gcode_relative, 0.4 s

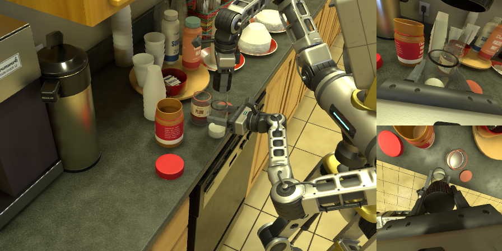R 347 -287 207, 0 0 -100, -23 -97 0, 55. L 355 -294 84, 70 -70 -18, -71 -71 0, 61. Camera 772 701 934, -24 -73 -64, -96 28 3

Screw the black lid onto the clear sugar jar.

T1 G91 G1 X1.2 Y2.3 Z-4.7 A-0.1 B0.1 C0.2 S44.9
T2 G91 G1 X0.1 Y0.1 Z0.0 A0.0 B0.0 C0.0 S51.4
